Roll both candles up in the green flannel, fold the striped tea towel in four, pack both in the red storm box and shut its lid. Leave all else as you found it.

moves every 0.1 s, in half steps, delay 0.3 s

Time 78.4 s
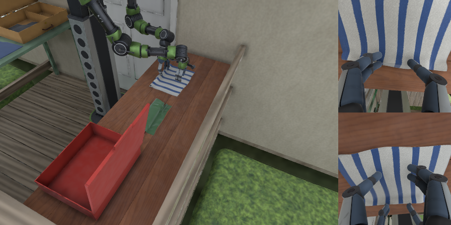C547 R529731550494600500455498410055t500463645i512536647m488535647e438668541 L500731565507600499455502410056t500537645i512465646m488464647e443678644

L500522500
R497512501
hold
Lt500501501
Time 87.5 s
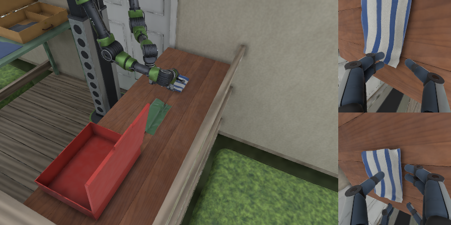C547 R517726526515591539457541420044t500469645i512530647m488530647e425672530 L488727541526588538463546419044t500531645i512470647m488470647e452673616

R502500512460498521500 L501498513460504519500
R502498512466498517500 L500498511466502517500
R502498507477498510500 L500500506476500512500
R500498504
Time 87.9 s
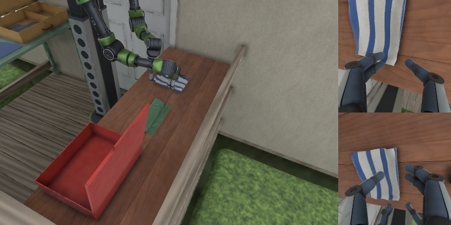C547 R517726527503598518455517412044t500469645i512530647m488530647e427672533 L488726542516597517458522412044t500531645i512470647m488470647e450676627

R499498502495500502500 L499500502495500502500
hold
hold
hold
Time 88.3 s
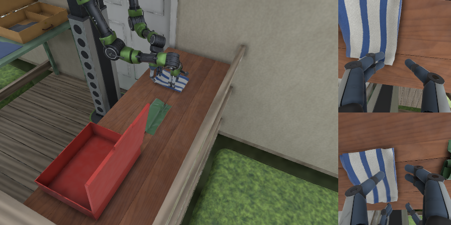C547 R517726528497600505455503411044t500469645i512530647m488530647e429672534 L488726542510599504456508410044t500531645i512470647m488470647e449677632

R499518508 L500518511500502500500
R500538517 L501536520
R500556522500502500500 L502554527500504500500
R500560522 L503558525
